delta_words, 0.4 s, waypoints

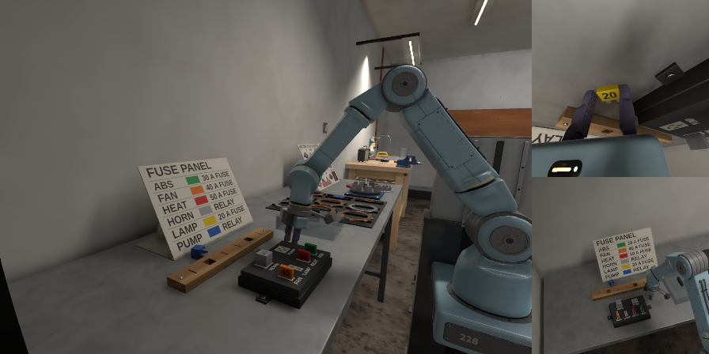R 86 309 711, -13 99 -5, 36 0 -93, 35. Base. Camera 323, 0 16 99, 100 -2 0

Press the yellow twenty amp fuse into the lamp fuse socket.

R right 4 up 3 tipnear 4 tipleft 10 B500500500
